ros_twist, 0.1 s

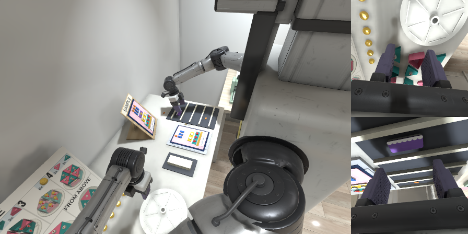R 458 -431 61, -38 -2 -93, 6 -100 0, 70. L 354 193 183, 0 0 -100, -100 -6 0, 44. Base. Camera 111 383 763, 32 -67 -67, -92 -40 -4

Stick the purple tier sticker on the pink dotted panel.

right_twist: {linear: {x: -0.006, y: 0.001, z: -0.051}, angular: {x: 0.00, y: 0.00, z: 0.00}}
right_gripper: {position: 0.070}
left_twist: {linear: {x: 0.000, y: 0.000, z: 0.000}, angular: {x: 0.00, y: 0.00, z: 0.00}}
left_gripper: {position: 0.044}
cmd_vel: {linear: {x: 0.000, y: 0.000}, angular: {z: 0.00}}
